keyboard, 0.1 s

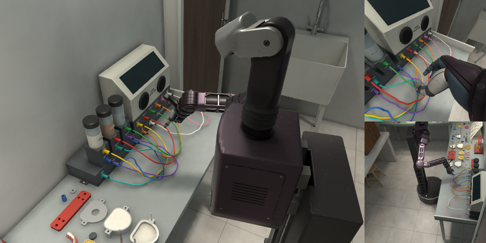R -57 772 968, -56 82 -10, 20 25 95, 18, tips 13 18 104, 13 61 105, 5 36 63, -8 34 55, -18 33 49. Base. Camera 1012, 0 62 79, 100 0 0

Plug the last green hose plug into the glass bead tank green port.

esc
